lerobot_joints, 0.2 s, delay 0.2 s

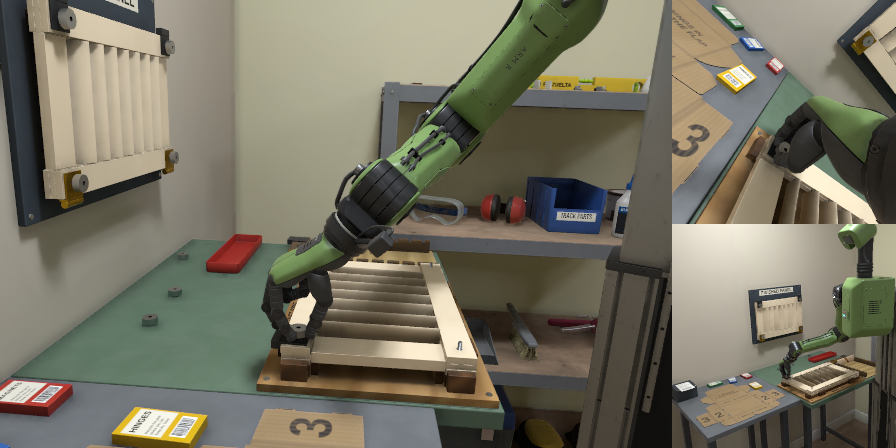R joints -19 41 104 -76 75, 339 -460 61, -9 -7 -99, 49 -87 2, 12, tips 14 29 124, 24 52 124, 5 61 126, -10 43 56. Torso joints 860. Base. Camera 854 -70 364, -82 -53 -23, -55 83 4
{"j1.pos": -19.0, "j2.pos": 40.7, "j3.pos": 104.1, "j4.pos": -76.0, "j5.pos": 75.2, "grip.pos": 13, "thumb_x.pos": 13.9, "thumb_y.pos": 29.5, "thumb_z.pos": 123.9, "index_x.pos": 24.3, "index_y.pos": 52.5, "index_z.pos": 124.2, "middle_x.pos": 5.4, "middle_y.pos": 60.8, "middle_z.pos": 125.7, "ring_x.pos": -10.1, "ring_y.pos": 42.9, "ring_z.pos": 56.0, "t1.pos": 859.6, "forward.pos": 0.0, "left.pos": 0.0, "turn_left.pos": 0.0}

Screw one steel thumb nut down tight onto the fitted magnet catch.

{"j1.pos": -19.1, "j2.pos": 40.8, "j3.pos": 104.0, "j4.pos": -75.8, "j5.pos": 75.2, "grip.pos": 0, "thumb_x.pos": 13.6, "thumb_y.pos": 62.9, "thumb_z.pos": 109.8, "index_x.pos": 21.3, "index_y.pos": 44.5, "index_z.pos": 120.9, "middle_x.pos": 4.6, "middle_y.pos": 38.8, "middle_z.pos": 114.1, "ring_x.pos": -10.0, "ring_y.pos": 42.6, "ring_z.pos": 56.1, "t1.pos": 859.3, "forward.pos": 0.1, "left.pos": 0.0, "turn_left.pos": 0.0}
